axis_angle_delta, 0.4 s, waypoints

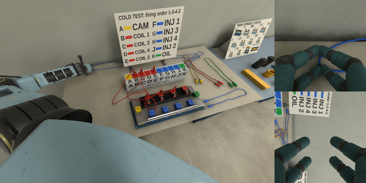R 511 -291 1237, 70 69 -21, 9 21 97, 30, tips 19 -23 131, 19 23 131, -19 23 131, -19 -23 131. L 465 628 849, 60 48 -64, 64 -77 1, 0, tips 19 3 129, 19 -6 131, -19 -4 130, -19 5 132. Base. Head 25 58. Camera 116 27 1391, 48 22 -85, 42 -91 0

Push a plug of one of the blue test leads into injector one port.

right position: 0.0 0.1 0.1; rotation: -0.93 -0.36 -0.10 0.1; gripper: 3.0; thumb: 0.0 0.0 -0.1; index: 0.0 0.0 0.0; middle: 0.0 0.0 0.0; ring: 0.0 0.0 0.0
left position: -0.2 0.3 -0.2; rotation: 0.62 0.73 0.29 0.5; thumb: 0.0 -2.6 -1.8; index: 0.0 4.0 -3.5; middle: 0.0 3.8 -3.3; ring: 0.0 -4.2 -3.7
